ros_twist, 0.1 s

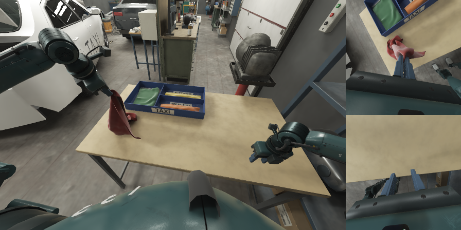R 412 -304 112, 9 0 -100, 9 -100 1, 40. L 470 336 345, 42 1 -91, -64 -71 -31, 4. Base. Head 10 45. Camera 109 14 628, 70 12 -71, 17 -98 0

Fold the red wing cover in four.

right_twist: {linear: {x: 0.000, y: 0.000, z: 0.000}, angular: {x: 0.00, y: 0.00, z: 0.00}}
right_gripper: {position: 0.040}
left_twist: {linear: {x: -0.003, y: -0.106, z: 0.131}, angular: {x: 0.24, y: -0.24, z: -0.40}}
left_gripper: {position: 0.002}
cmd_vel: {linear: {x: 0.000, y: 0.000}, angular: {z: 0.00}}
head: {pan: 0.00, tilt: 0.00}
